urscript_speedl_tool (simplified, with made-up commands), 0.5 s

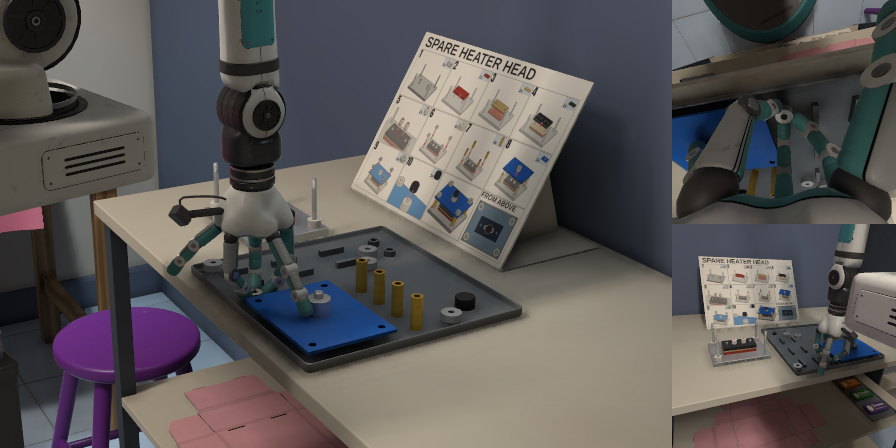R -105 624 1387, 0 100 0, 57 0 82, 17, tips 0 -16 147, 112 -36 129, 10 14 147, -10 13 147, -112 -37 129. Base. Camera 645, 0 36 93, 100 -1 0

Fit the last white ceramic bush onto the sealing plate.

speedl(in_tool([0.009, 0.013, -0.030, 0.00, 0.00, -0.02]), a=5)
rq_move(253)
set_thumb([0.000, 0.008, -0.005])
set_index([-0.019, 0.007, 0.016])
set_middle([-0.006, -0.006, -0.004])
set_ring([0.005, -0.007, -0.003])
set_little([0.018, 0.006, 0.015])
set_base([0.000, 0.000, 0.000])
